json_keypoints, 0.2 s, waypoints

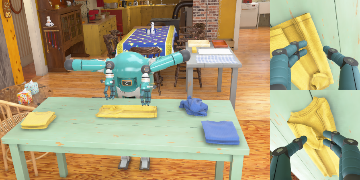R 437 -84 882, 26 -2 -96, -90 36 -25, 37, tips 0 -28 146, 12 26 147, -12 26 147. L 513 187 874, 37 -2 -93, 86 -36 35, 37, tips 0 28 146, 12 -26 147, -12 -26 147. Base. Camera 2310 417 1661, -92 -15 -35, -15 99 -4
{"right": {"points": [405.3, -82.0, 997.7, 462.6, -94.6, 889.3, 411.5, -74.2, 874.8], "thumb": [0.0, -27.5, 145.8], "index": [11.5, 26.4, 146.8], "middle": [-11.5, 26.4, 146.7]}, "left": {"points": [468.5, 189.6, 985.9, 537.6, 176.6, 884.6, 488.2, 197.1, 864.4], "thumb": [0.0, 27.8, 145.5], "index": [11.5, -26.5, 146.7], "middle": [-11.5, -26.5, 146.8]}, "base": [0.0, 0.0, 0.000]}

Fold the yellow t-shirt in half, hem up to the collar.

{"right": {"points": [402.7, -110.1, 1006.2, 449.2, -129.5, 893.3, 402.4, -94.5, 883.6], "thumb": [0.0, -29.1, 145.8], "index": [11.5, 26.0, 146.7], "middle": [-11.5, 27.9, 146.7]}, "left": {"points": [498.3, 109.8, 998.3, 553.6, 91.4, 889.4, 507.7, 126.3, 876.2], "thumb": [0.0, 28.0, 145.5], "index": [11.5, -27.5, 146.7], "middle": [-11.5, -27.3, 146.8]}, "base": [0.3, -0.3, 0.000]}
